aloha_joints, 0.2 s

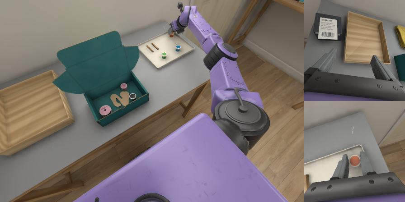R joints 70 50 122 36 63 58 -29, 710 -599 40, 64 -9 -77, -13 -99 0, 33. L joints 55 123 124 131 100 39 -3, 443 418 177, 71 -20 -68, -12 -98 16, 94. Torso joints 657. Base. Camera 104 -36 554, 40 -26 -88, -55 -84 0
[0.966, 2.152, 2.159, 2.292, 1.753, 0.683, -0.057, 1.00, 1.224, 0.873, 2.124, 0.620, 1.092, 1.013, -0.503, 0.35, 0.657, 0.000, 0.000, 0.000]

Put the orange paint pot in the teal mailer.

[0.965, 2.152, 2.159, 2.292, 1.753, 0.683, -0.057, 1.00, 1.220, 0.876, 2.125, 0.626, 1.092, 1.007, -0.500, 0.28, 0.657, 0.000, 0.000, 0.000]
